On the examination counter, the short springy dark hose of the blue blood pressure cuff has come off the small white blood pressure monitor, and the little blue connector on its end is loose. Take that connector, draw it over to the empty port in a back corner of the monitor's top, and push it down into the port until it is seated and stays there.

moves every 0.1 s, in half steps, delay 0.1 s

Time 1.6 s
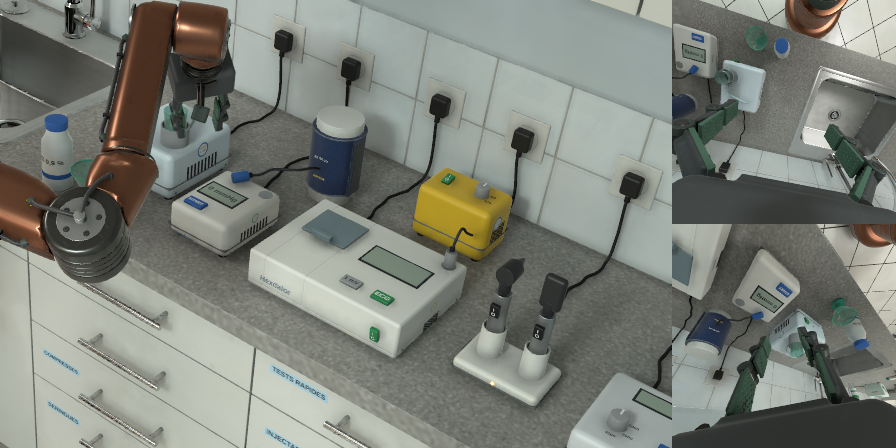C534 R472731662494587550412519457050e445714555 L412693727500600500418500557138e335655692

R557544572477410475500
R552538565471408478500
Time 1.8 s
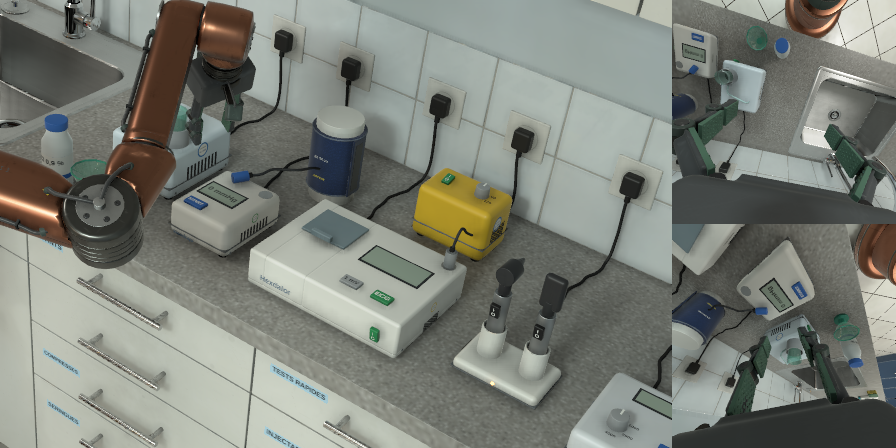C534 R477735668489590543426522436050e448715567 L412693727500600500418500557138e335655692

R545532558468408484500e525452667
R540530553467408488500e516430663
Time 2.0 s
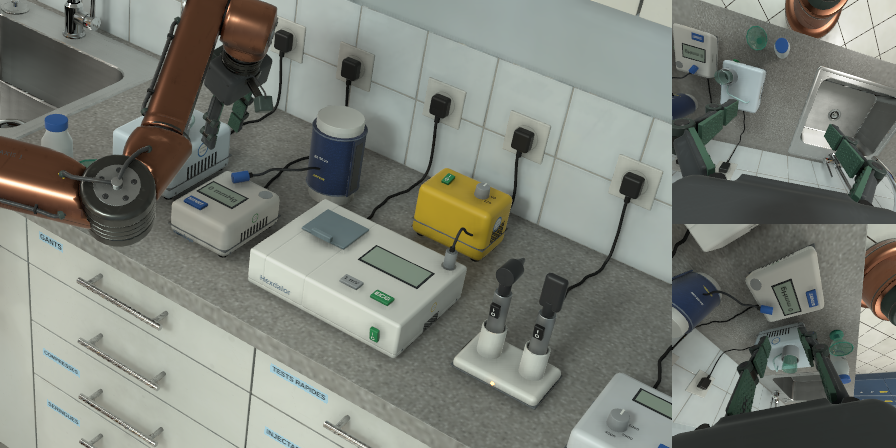C534 R480738673484593532445519419050e450713580 L412693727500600500418500557138e335655692

R537526545469408492500e504412656
R533524539470410496500e490414658
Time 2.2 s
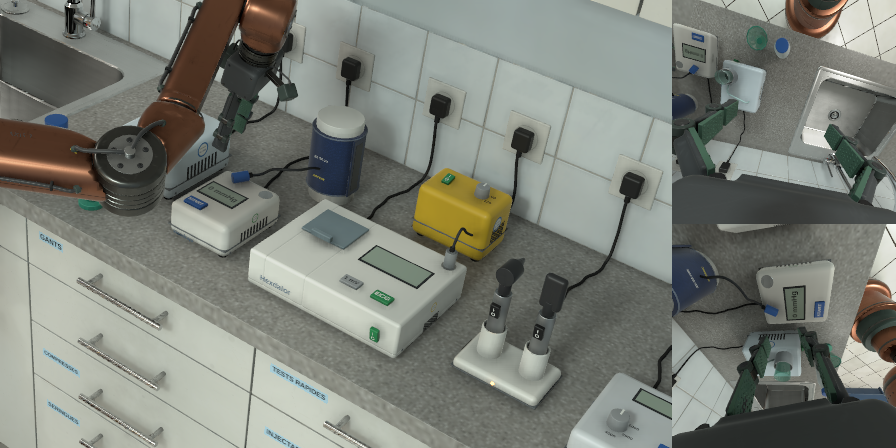C534 R483741677479596519467512406050e451707593 L412693727500600500418500557138e335656692

R528524530476414499500e481420649
R525522523480420501500e470432639
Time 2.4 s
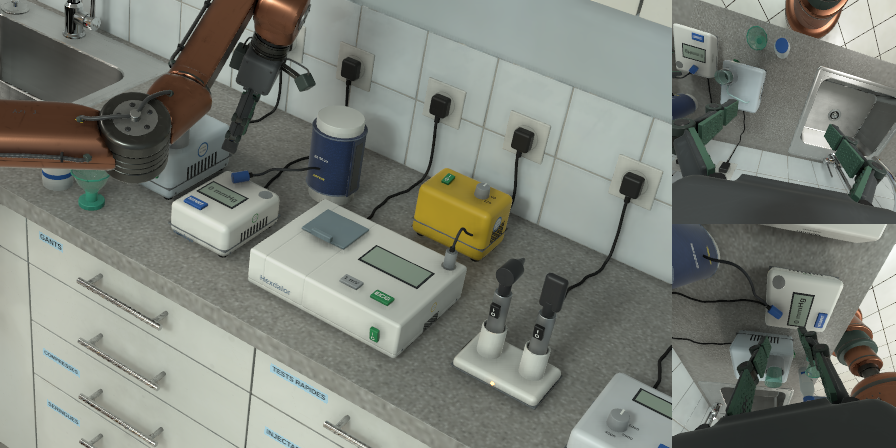C534 R485744680475597507491505401051e450701605 L412693727500600500418500557138e335656692

R522522515488428502500e469454617 Le498498504
R519520510492438501500
